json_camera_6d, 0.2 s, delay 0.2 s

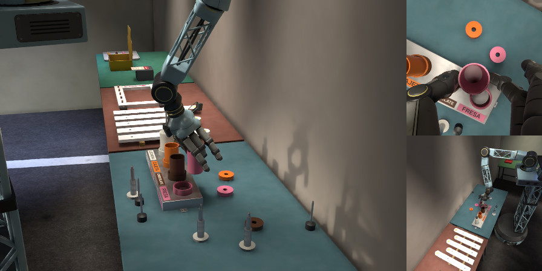R -31 59 1580, 32 76 56, 62 28 -73, 49, tips 0 -38 176, 30 95 176, 0 34 178, -30 95 176. Camera 1576, 1 -93 -37
{"arm": {"position": [-0.031, 0.059, 1.580], "rotation": [0.712, -0.587, 0.384, 0.623, 0.278, -0.731], "gripper": 0.049, "thumb": [0.000, -0.038, 0.176], "index": [0.030, 0.095, 0.176], "middle": [0.000, 0.034, 0.178], "ring": [-0.030, 0.095, 0.176]}}

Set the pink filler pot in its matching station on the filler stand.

{"arm": {"position": [-0.039, 0.065, 1.565], "rotation": [0.716, -0.583, 0.385, 0.623, 0.285, -0.728], "gripper": 0.034, "thumb": [0.000, -0.025, 0.173], "index": [0.030, 0.095, 0.176], "middle": [0.000, 0.014, 0.172], "ring": [-0.030, 0.095, 0.176]}}
